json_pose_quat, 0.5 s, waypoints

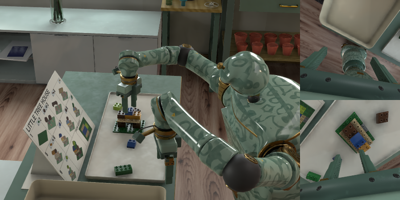R 486 -409 919, 0 0 -100, -71 -71 0, 46. L 462 164 1059, 0 0 -100, 0 -100 0, 110. Base. Camera 720 1307 2002, -16 -84 -52, -98 18 1
{"right": {"position": [0.486, -0.409, 0.919], "rotation": [0.001, 0.924, -0.382, 0.001], "gripper": 0.046}, "left": {"position": [0.462, 0.164, 1.059], "rotation": [0.000, -1.000, 0.000, 0.000], "gripper": 0.110}, "base": [0.000, 0.000, 0.000]}

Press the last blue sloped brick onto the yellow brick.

{"right": {"position": [0.490, -0.353, 0.895], "rotation": [0.002, 0.783, -0.622, 0.003]}}
